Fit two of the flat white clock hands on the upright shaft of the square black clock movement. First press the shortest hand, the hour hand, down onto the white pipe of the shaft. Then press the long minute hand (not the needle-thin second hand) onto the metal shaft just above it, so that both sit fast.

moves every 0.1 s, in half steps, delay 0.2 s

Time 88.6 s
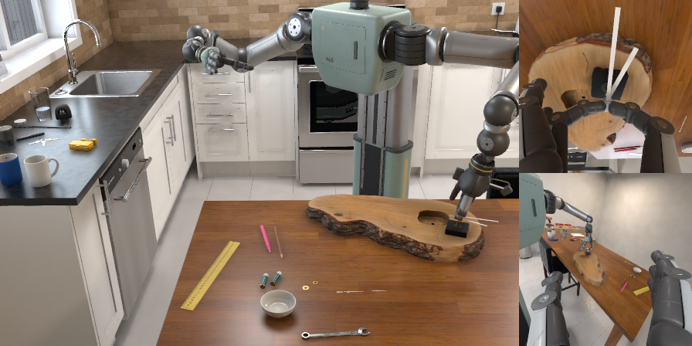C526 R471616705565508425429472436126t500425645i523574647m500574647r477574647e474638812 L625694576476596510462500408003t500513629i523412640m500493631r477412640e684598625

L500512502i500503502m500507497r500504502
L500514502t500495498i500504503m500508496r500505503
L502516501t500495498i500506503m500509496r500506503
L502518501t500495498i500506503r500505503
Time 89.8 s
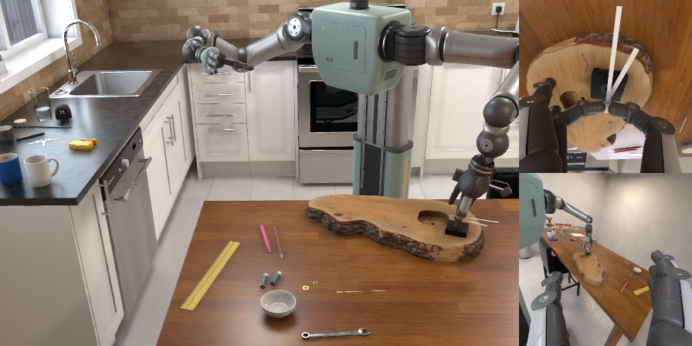C526 R471616705565508425429472436126t500425645i523574647m500574647r477574647e474638811 L625695576476596510462500408003t500513628i523422645m500493630r477422645e684598624

Lt500497498i500497499m500505497r500497499
L500496502i500494497r500494497
Li500493496r500492497
Li500494497r500493497
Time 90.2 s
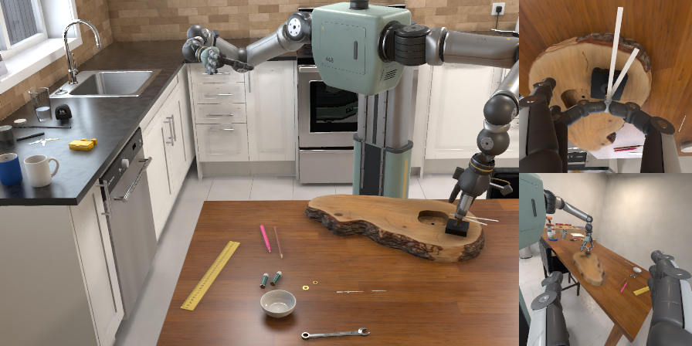C526 R471616705565508425429472436126t500425645i523574647m500574647r477574647e474638812 L625693576476596510462500408003t500513629i523421645m500493631r477422645e684598625

hold
Li500497498r500498498
L501500504
L501502504
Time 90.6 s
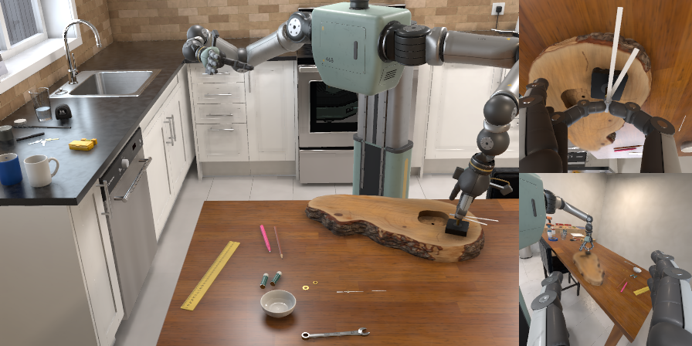C526 R471616704565508425429472435126t500425645i523574647m500574647r477574647e474638812 L625693576476596510462500408003t500513629i523413641m500493631r477413641e684598625

L500504502
L500504502
L502502501
hold
